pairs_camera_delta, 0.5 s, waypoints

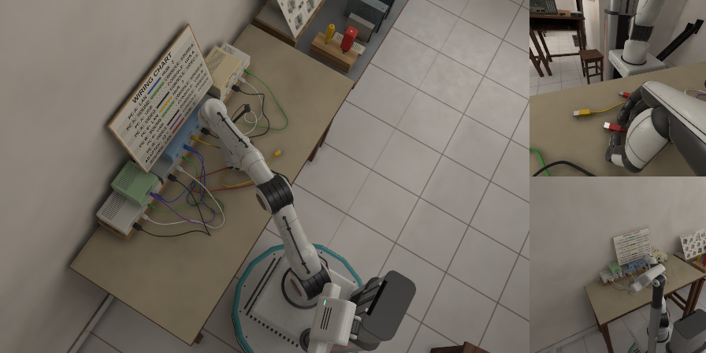R -33 -73 2118, 36 13 92, 29 93 -25, 12, tips 24 43 154, 25 90 156, 9 62 106, -14 57 94, -30 55 85. Base. Camera 1973, 6 -33 -94

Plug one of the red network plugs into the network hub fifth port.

position x=+0 y=+0 z=+1 rotation rx=+0.1 ry=-0.3 rz=-0.1 grip=-7 thumb thumb_x=+0 thumb_y=+5 thumb_z=+0 index index_x=+0 index_y=-4 index_z=+0 middle middle_x=+0 middle_y=+0 middle_z=+0 ring ring_x=+0 ring_y=+0 ring_z=+0 little little_x=+0 little_y=+0 little_z=+0 | base forward=+0 left=+0 turn_left=+0.0
